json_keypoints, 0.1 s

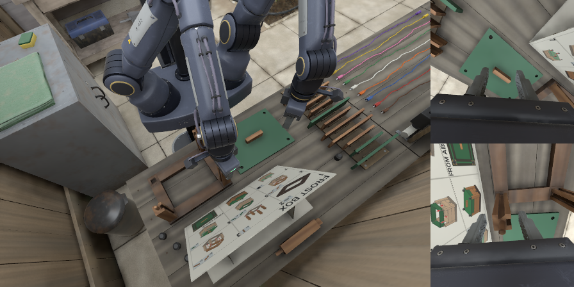R 420 -28 164, 0 -1 -100, -99 -17 0, 56. L 364 237 193, -2 -5 -100, 68 -73 2, 47. Base. Camera 646 -93 777, -46 11 -88, 39 92 -9
{"right": {"points": [420.3, -26.6, 283.7, 457.5, -21.2, 163.5, 382.3, -34.4, 163.9]}, "left": {"points": [366.6, 243.2, 312.7, 387.2, 212.9, 193.6, 341.3, 261.8, 192.2]}, "base": [0.0, 0.0, 0.000]}

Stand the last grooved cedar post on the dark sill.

{"right": {"points": [417.8, -29.8, 326.0, 453.9, -22.1, 206.2, 382.7, -34.5, 205.8]}, "left": {"points": [407.2, 265.9, 300.7, 429.4, 227.9, 184.1, 378.2, 271.1, 179.6]}, "base": [-0.2, 0.0, 0.000]}
